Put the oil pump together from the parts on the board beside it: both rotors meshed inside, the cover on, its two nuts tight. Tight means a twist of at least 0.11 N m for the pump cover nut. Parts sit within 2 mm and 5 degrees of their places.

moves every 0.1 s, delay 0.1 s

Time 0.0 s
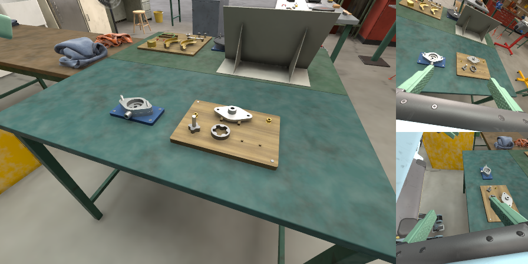C543 R553503275424557533527481594110e634537243 L443511315554549569584480449110e358533256

hold
R500498500 L500501500
R500494499e498496503 Le501505506
R500489499e497492504 L500501500e502507511
R499485500e497488503 Le504509513
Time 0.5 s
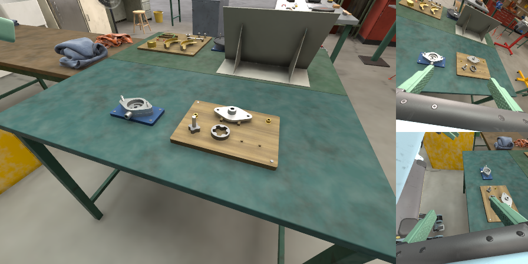C543 R553502275424556533526481594110e634537244 L443513316554549569584480449110e358535257

R500485500e497486502 L500501501e505510513
R500485500e498486500 L500500501e506509513
R500487500e498488500 Le506507510
R500492501 L501499500
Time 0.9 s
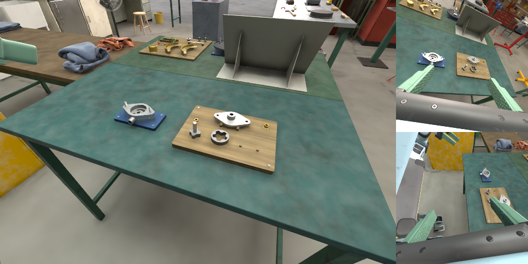C543 R553503277424557533526481594110e633538247 L443521318554549569584479449110e361548266

hold
R500500501 L500500499
R500499500
hold
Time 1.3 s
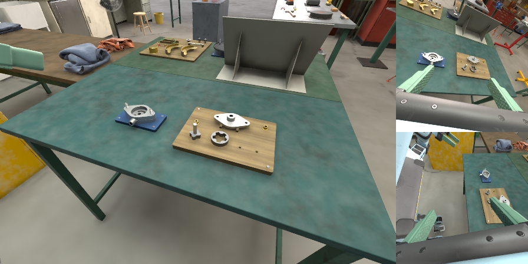C543 R553503277424557533526481595110e632538247 L444521318554549569584479449110e361548266

hold
L507505506501503501460e502502503
L515510512502505501500e501500502
L522514517503507501500
L525516518503508501500e499492501
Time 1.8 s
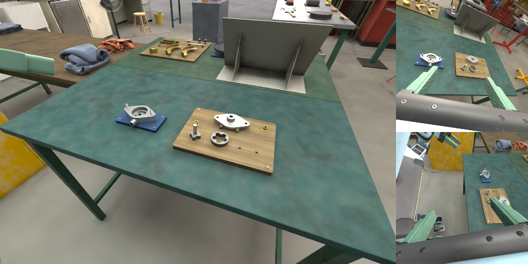C543 R553504278424557533527481594110e633539247 L448525321556548567581481445080e361548266

L526516519504509502500e507506517
L531520523504509502500e519523535
L537524527504509502500
L541527526504506503500
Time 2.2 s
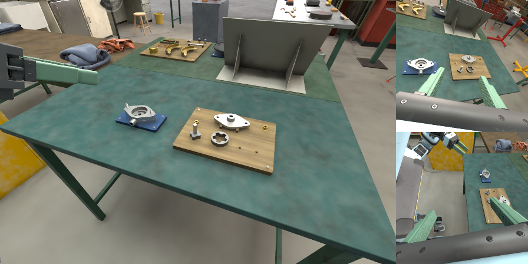C543 R553503278424557533527481594110e633539247 L461533330564547562574487434070e369554279

L541529523503502503500
L541529520501497503500
L541530520500494503500
L541530519499491504500e544516533
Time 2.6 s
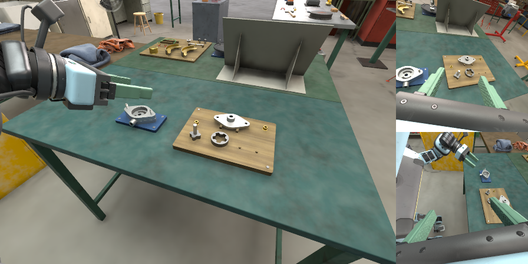C543 R553503278424557533527481594110e633539247 L476545339563548561573492432070e381563291

L541531517499488504500e547513530
L540531516498486503500
L541531515498485503500
L541532514498485504500
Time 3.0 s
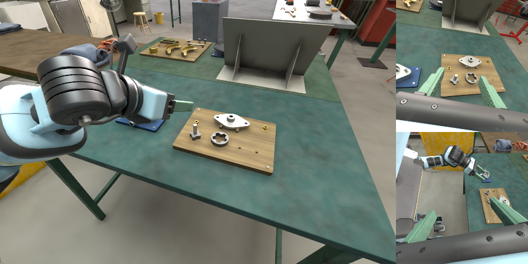C543 R553503278424557533527481594110e633539247 L494558346550552569583495444070e402570303

L540531514497484504500e556509515
L537530513497485503500e547496514
L532528511498487502500e536484513
L523524508499490502500e526483510
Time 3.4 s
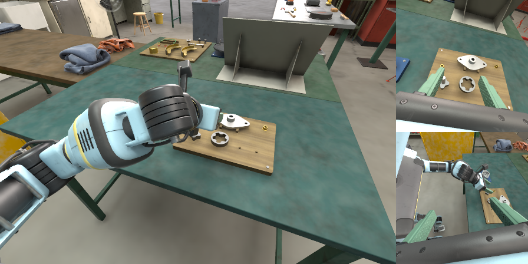C543 R553503278424557533527481594110e633539247 L512571351531557576593498463070e425572310

L516520506499493502500e519487507
L509519504499496501500e508491504
L503517502e500493502
L500511501e497492502
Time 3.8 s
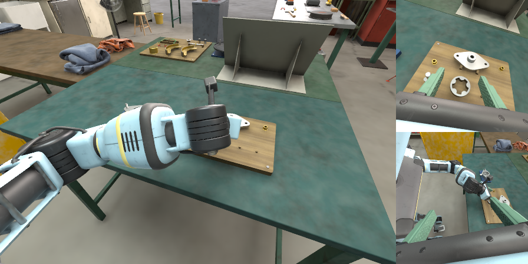C543 R553503277424557533527481594110e633538247 L520582354521559578597501474070e433566314

L499505500e498492502
L500501500e499495501
Le500497501
L500501500500499500500
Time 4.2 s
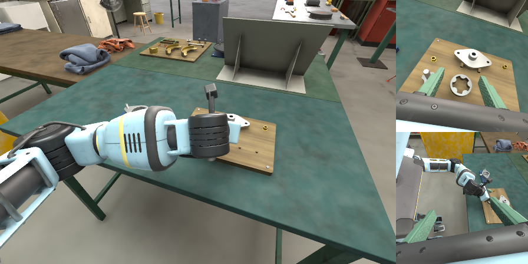C543 R553503278424557533527481594110e633539247 L520584354521559578597501474070e433564314

hold
hold
L503505502e502496501
L506511503e504493502
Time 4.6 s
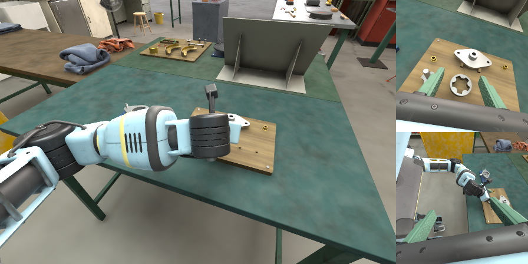C543 R553503277424557533527481594110e633538247 L520584354520559579597501475070e433563314

L505516503e503498501
L502519501e501507498
L500519500e499509497
L500514500
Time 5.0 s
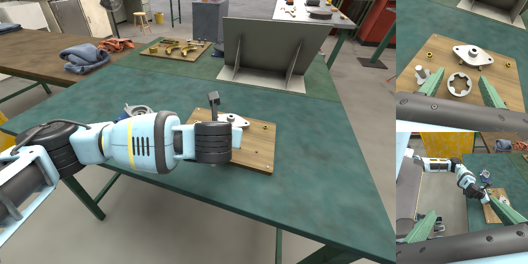C543 R553503278424557533527481594110e633539247 L522591355520559578597501475070e434564314

L500509500
L500504500
L500501500
hold
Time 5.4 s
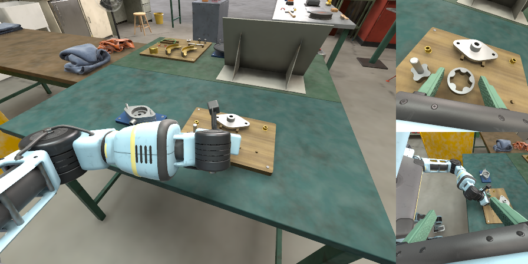C543 R553503278424557533527481594110e633539247 L522595355520559578597501475070e434565314

hold
L500500500500500500460
L500500500500500500460
L500500500500500500460
L500500500500500500460
L500500500500500500490
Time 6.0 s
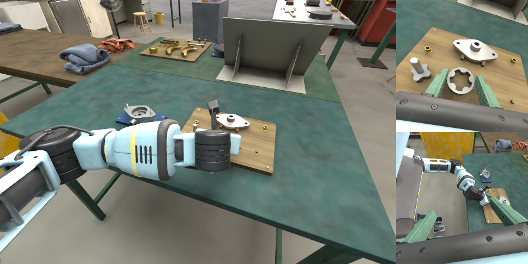C543 R553503278424557533527481594110e633539247 L522595355520559578597501475056e434566314

L500500500500500500490
L500494500500500500490
L500485500
L496472502
L489462504500502500500
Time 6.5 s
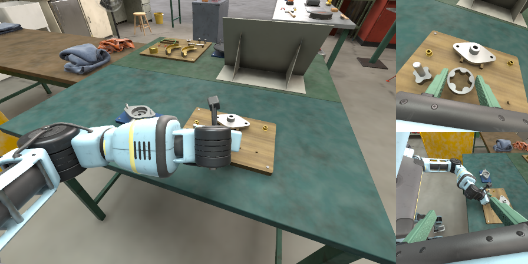C543 R553503278424557533527481594110e633539247 L522591355520559578597501474055e434564314

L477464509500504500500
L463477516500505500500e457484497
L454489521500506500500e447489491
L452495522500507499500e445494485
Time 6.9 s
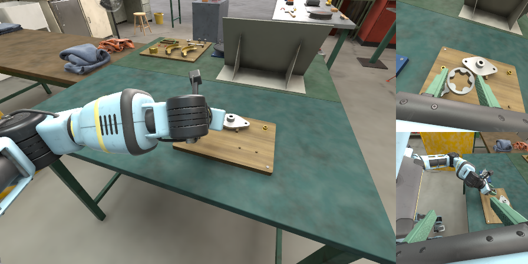C543 R553503277424556533527481594110e633539247 L510578360525559577595501469055e423557315

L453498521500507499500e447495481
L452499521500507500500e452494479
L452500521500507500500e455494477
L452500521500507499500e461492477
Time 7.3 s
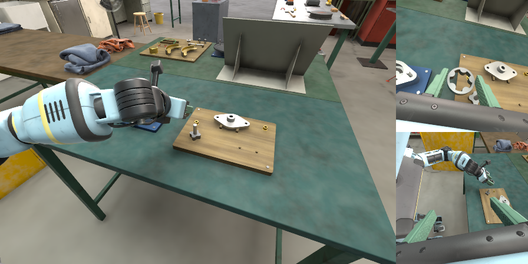C543 R553503278424556533527481594110e633539247 L487578371534559573591501458055e396554305

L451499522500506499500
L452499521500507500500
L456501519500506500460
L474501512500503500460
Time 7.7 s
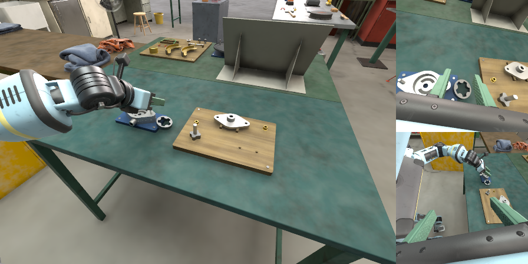C543 R553503277424556533527481594110e633539247 L467578380541559570586500449037e383551296

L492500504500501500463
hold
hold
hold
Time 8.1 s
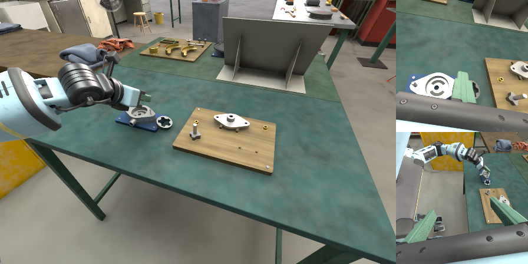C543 R553503278424556533527481594110e633539247 L464578382542559569586500448000e381550295

L502502499500497501540
L505504497500494503540
L508505495501490506540
L510506494501487507540
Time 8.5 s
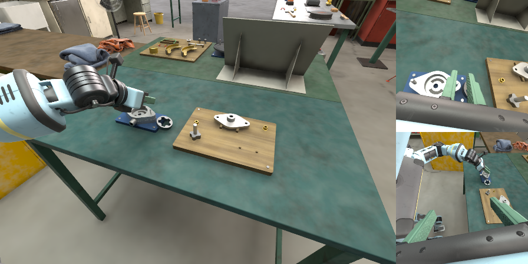C543 R553503277424557533527481594110e633539247 L466579381536560572589503454028e383551296

L511507494501485507530
L512507493501484508500
L512507492502484508500
L512506492502484508500
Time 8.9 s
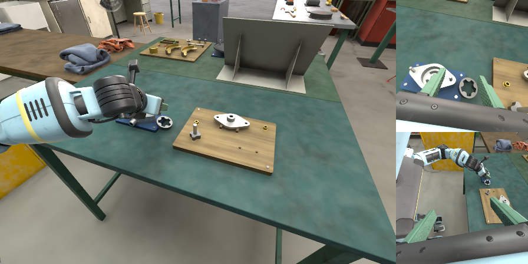C543 R553503277424557533527481594110e633539247 L471581378512561578596514474065e392553302

L512507492501484508500
L512508493501485508500
L510512493501486507500e534498515
L508516495501487506500e529494512
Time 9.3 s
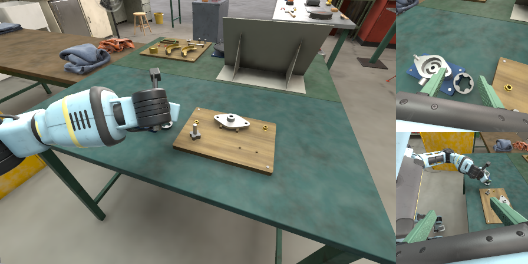C543 R553503277424557533527481594110e633538247 L476585374488559580597525497065e406556310

L504517498501492504500e519492508
L501517501e508493504
L498511502e500495501
L499505501e501495501
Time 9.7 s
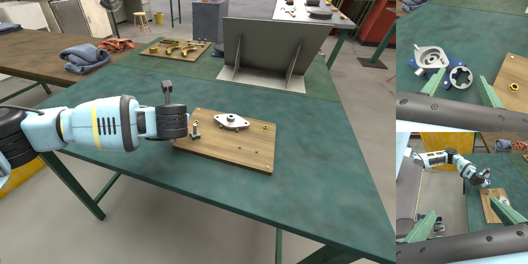C543 R553503277424557533527481594110e633538247 L477592373477557579595529506065e414553313

Le501495501
hold
hold
hold
L499505504
